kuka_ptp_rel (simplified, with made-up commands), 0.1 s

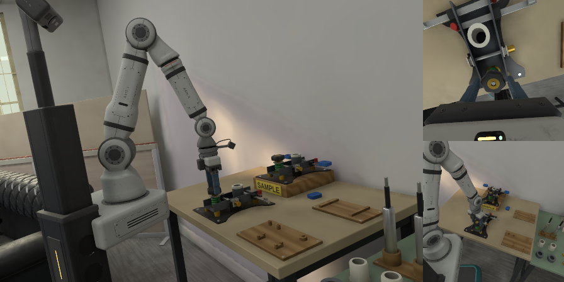R joints 45 16 144 0 20 170, 279 -220 92, 0 0 -100, -57 -82 0, 62. Torso joints 545. Base. Camera -601 -961 417, 77 63 -13, 61 -78 -14

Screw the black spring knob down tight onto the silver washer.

PTP_REL {A1 0.01, A2 0.00, A3 -0.01, A4 0.06, A5 -0.01, A6 -7.70}
